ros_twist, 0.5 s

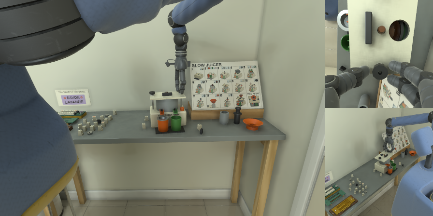R 831 -320 202, 0 0 -100, 96 28 0, 35, tips 0 -29 176, 15 28 178, -15 28 178. Base. Camera -116 -451 426, 91 24 -33, 24 -97 -4

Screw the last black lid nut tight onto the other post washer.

twist: {linear: {x: 0.003, y: -0.004, z: 0.001}, angular: {x: -0.01, y: 0.01, z: 1.83}}
gripper: {position: 0.035}
thumb: {thumb_x: 0.000, thumb_y: 0.000, thumb_z: 0.000}
index: {index_x: 0.000, index_y: 0.000, index_z: 0.000}
middle: {middle_x: 0.000, middle_y: 0.000, middle_z: 0.000}
cmd_vel: {linear: {x: 0.000, y: 0.000}, angular: {z: 0.000}}
